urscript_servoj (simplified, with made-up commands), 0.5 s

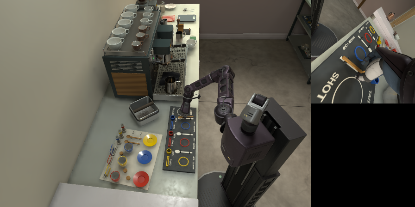R joints 78 124 -115 106 135 -50 -115, 169 -451 4, 15 -8 -99, 45 89 0, 19, tips 13 17 105, 12 62 106, 5 36 62, -8 33 55, -18 33 50. Torso joints 694. Base. Camera 539 436 1208, -12 -66 -74, -96 27 -8
servoj([1.3571, 2.1645, -2.0063, 1.8522, 2.3518, -0.8758, -2.0091])
rq_move(194)
set_thumb([0.013, 0.017, 0.105])
set_index([0.012, 0.062, 0.106])
set_middle([0.005, 0.036, 0.062])
set_ring([-0.008, 0.033, 0.055])
set_little([-0.018, 0.033, 0.050])
set_torso([0.694])
set_base([0.000, 0.000, 0.0000])

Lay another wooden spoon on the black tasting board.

servoj([1.3013, 1.9327, -1.8297, 1.8375, 2.3011, -0.7909, -1.7088])
set_thumb([0.012, 0.017, 0.105])
set_middle([0.005, 0.037, 0.062])
